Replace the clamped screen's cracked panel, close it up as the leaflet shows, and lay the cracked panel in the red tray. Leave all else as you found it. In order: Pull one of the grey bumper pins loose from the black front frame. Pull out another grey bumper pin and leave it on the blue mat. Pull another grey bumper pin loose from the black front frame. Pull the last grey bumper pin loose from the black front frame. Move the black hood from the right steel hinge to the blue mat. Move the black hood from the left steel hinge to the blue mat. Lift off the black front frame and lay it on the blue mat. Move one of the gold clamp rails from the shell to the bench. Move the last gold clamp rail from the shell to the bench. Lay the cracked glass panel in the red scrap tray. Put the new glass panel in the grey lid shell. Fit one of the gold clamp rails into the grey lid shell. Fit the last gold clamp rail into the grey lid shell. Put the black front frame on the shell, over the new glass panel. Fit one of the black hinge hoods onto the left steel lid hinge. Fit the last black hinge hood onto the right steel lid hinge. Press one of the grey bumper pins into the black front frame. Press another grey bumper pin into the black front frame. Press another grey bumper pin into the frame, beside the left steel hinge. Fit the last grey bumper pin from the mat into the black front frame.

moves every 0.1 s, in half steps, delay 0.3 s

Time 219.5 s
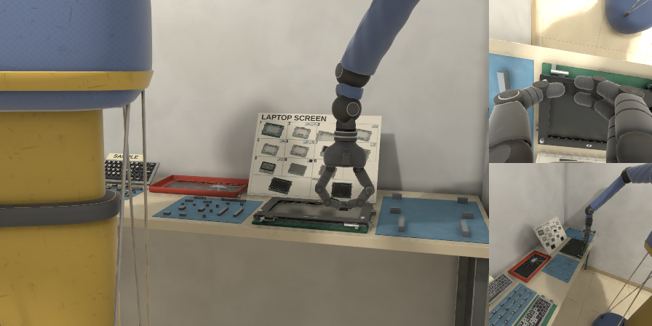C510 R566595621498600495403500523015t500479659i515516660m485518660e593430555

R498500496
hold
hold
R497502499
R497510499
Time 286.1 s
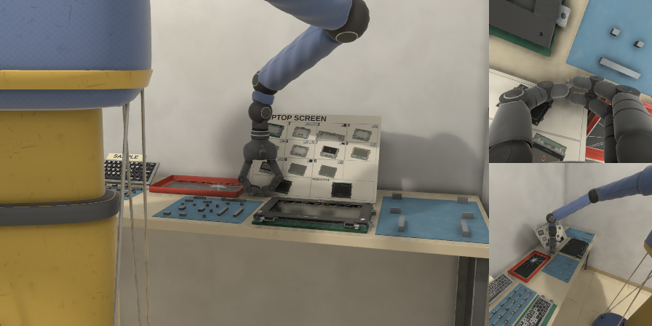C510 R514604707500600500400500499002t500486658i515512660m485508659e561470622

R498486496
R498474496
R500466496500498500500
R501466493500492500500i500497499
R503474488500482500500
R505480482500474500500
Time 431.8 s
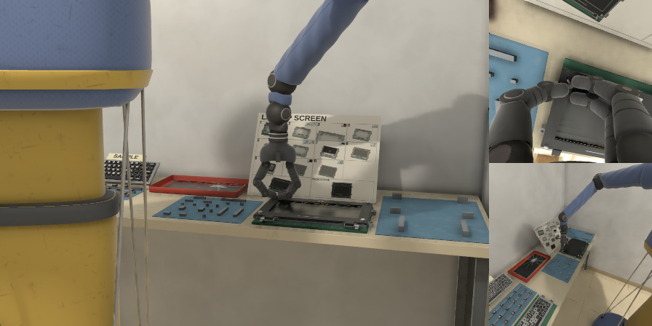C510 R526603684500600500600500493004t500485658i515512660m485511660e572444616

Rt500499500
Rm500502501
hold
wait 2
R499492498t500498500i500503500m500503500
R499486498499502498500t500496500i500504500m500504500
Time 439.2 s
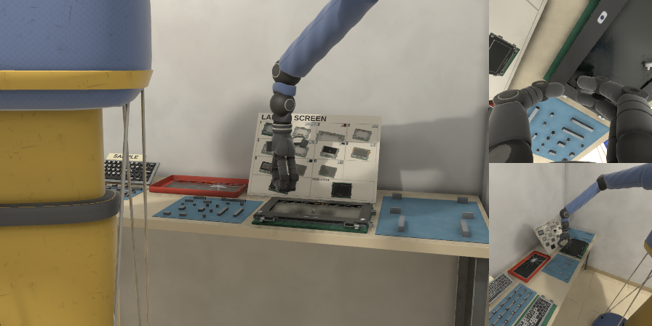C510 R530596680500600500520500402019t500478658i515520660m485520660e576445607

R503496488500540500500t500501500e505498491
R506496489500540500500t500500501i500500501
R506496489500538500500
R507496486500538500500i500501500
R508496483500538500500
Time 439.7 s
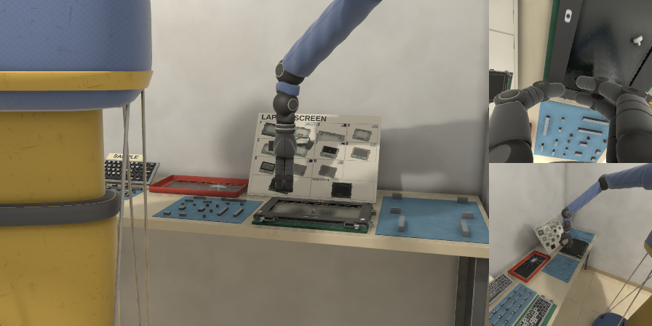C510 R531596677500600500488500401017t500480658i515518660m485519660e578445604

R508496483500540500500
R506496484500540500500
R506498484500540500500
R508498483500538500500
R507498482500538500500
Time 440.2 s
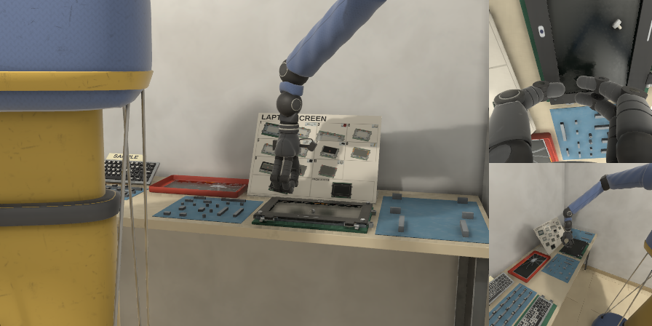C510 R534595674500600500454500411017t500479659i515519660m485519660e580445600

R507496482500538500500
R506496484500540500500
R508498483500540500500e503498492
R510498483500540500500e504496489
R510498483500538500500e505498487
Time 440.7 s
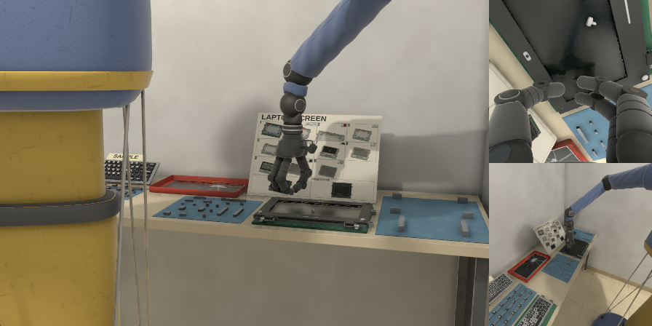C510 R536595670500600500424500435017t500479659i515519660m485519660e582445596

R509498481500538500500e505500487
R507498482500538500500
R508498483500540500500
R507498482500540500500
R507498482500538500500
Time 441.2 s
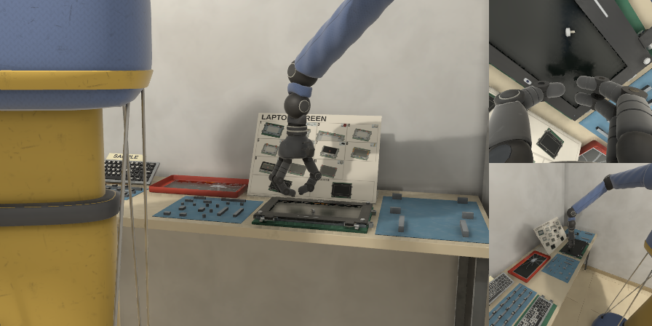C510 R539596666500600500406500466017t500479659i515519660m485519660e583444592

R508498483500538500500
R510500483500540500500
R510500483500540500500
R507498482500538500500
R507498482500538500500
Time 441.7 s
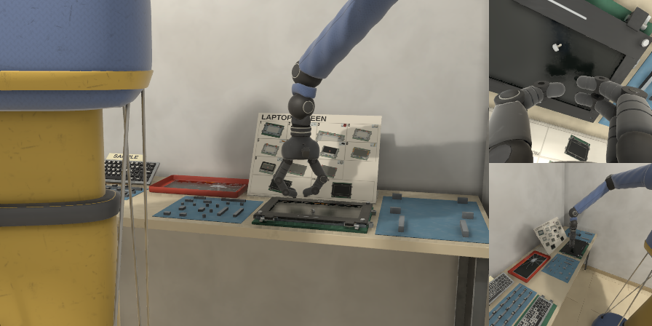C510 R541596662500600500400500502017t500479659i515519660m485519660e585444588

R508498483500540500500
R509500485500538500500
R508500483500538500500
R508500483500540500500
R506500484500540500500
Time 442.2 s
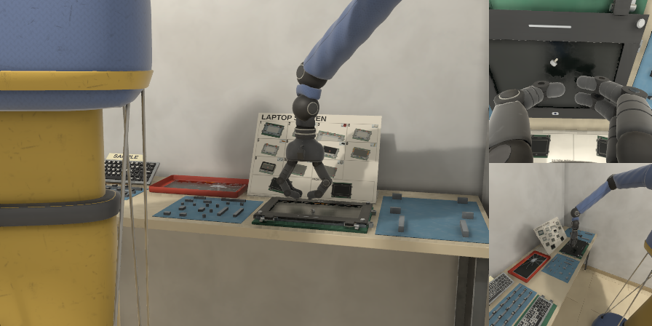C510 R544597658500600500407500537017t500479659i515519660m485519660e586444584

R506500484500538500500
R506498484500538500500
R508498483500540500500e503494492
R506500484500540500500e502494495
R505500487502538499500
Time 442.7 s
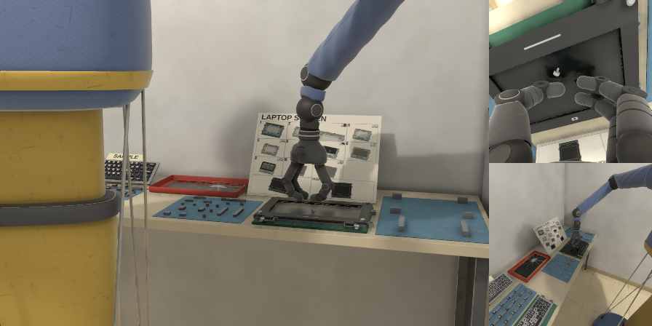C510 R546598654500600500426500567017t500479659i515519660m485519660e587443581

R504500485500538500500
R505500487500538500500
R506500489500540500500
R506500489500540500500
R505500487500540500500
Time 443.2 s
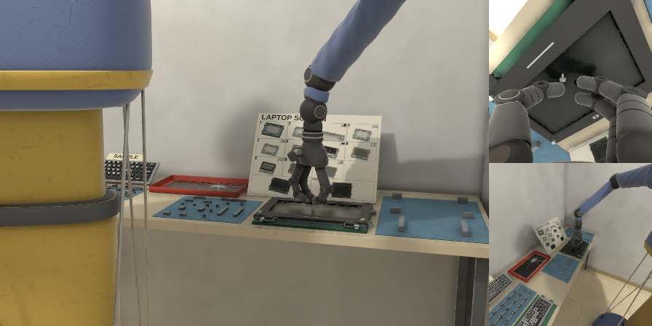C510 R548598651500600500454500589017t500479659i515519660m485519660e588442578

R505500487500538500500
R504500489500538500500
R502500490500540500500
R500500491500536500500
R499506494502522499500
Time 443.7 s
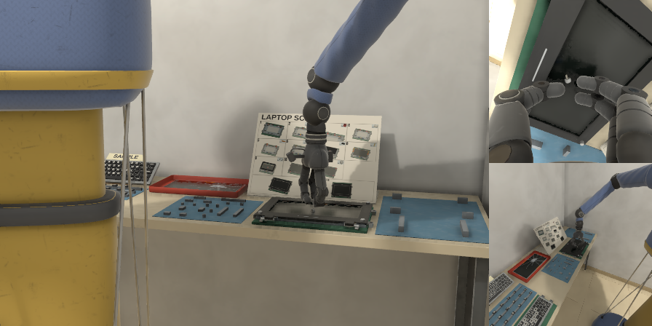C510 R550599648500600500488500599017t500479659i515519660m485519660e589442576

R499510498502508499500
hold
hold
hold
R498502496
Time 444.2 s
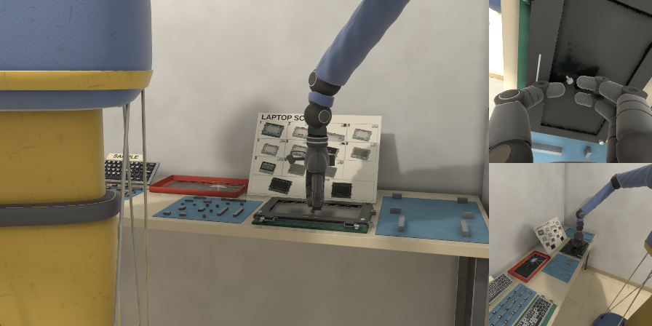C510 R551601647500600500509500600017t500479659i515519660m485519660e589442575

R498506496
R498508496
R498506496
R499506498
R499504498
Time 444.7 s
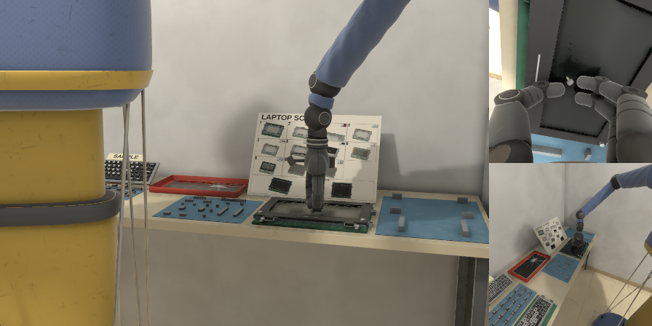C510 R551603647500600500509500600017t500479659i515519660m485519660e589443576

R499502498
R499502498
hold
hold
Rt500504500i500496500m500496500
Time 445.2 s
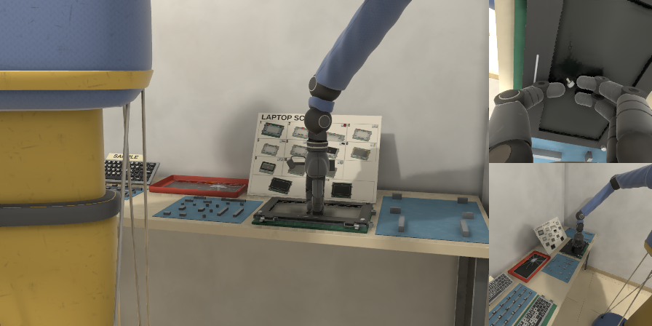C510 R551605647500600500509500600017t500479659i515519660m485519660e588443577

Rt500505500i500495500
R497498499m500496500
Rt500503501i500496501m500496501
Rt500503500i500496500m500496500
R499498498t500503500i500495500m500495500
Rt500499500i500499500m500495500
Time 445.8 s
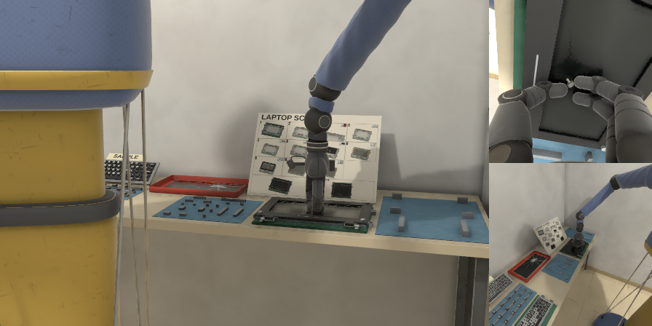C510 R551605647500600500509500600008t500484658i515515660m485514660e588444577

Ri500501500m500495500
Rt500501499i500499499m500500499
Rt500502499
Ri500498500
Rt500502500
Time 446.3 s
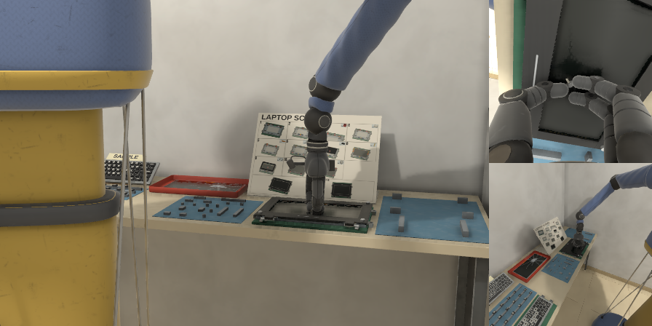C510 R551605647500600500509500600003t500485658i515512660m485508660e588444577

Ri500498500
hold
hold
R499496498
R499494498
R497492499
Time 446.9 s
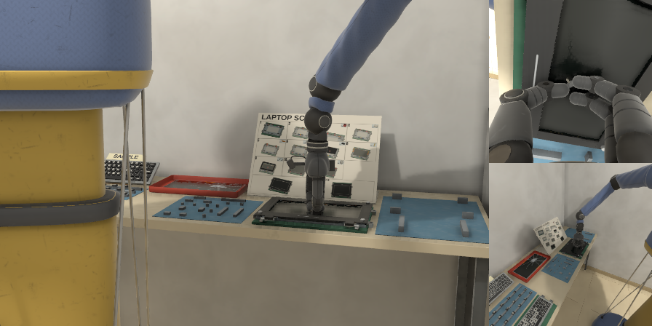C510 R551605647500600500509500600002t500486658i515512660m485509659e588443577

R497490499
R497486499
R498482496
R498480496
R497480497
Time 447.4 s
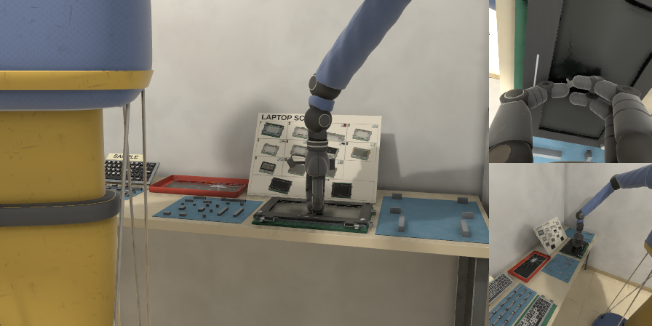C510 R551604647500600500509500600002t500486658i515512660m485509659e588443576

hold
R497494499
hold
R499496498
R498496496500498500500
